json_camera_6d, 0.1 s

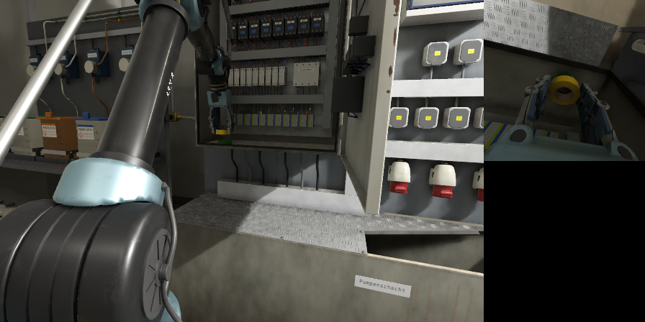R -82 -141 1160, 8 92 39, -93 -8 35, 59. Camera 973, 1 -98 -18
{"arm": {"position": [-0.082, -0.141, 1.160], "rotation": [-0.353, 0.395, -0.848, -0.933, -0.075, 0.353], "gripper": 0.059}}

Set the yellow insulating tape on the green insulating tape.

{"arm": {"position": [-0.076, -0.128, 1.177], "rotation": [-0.353, 0.402, -0.845, -0.932, -0.077, 0.353], "gripper": 0.048}}
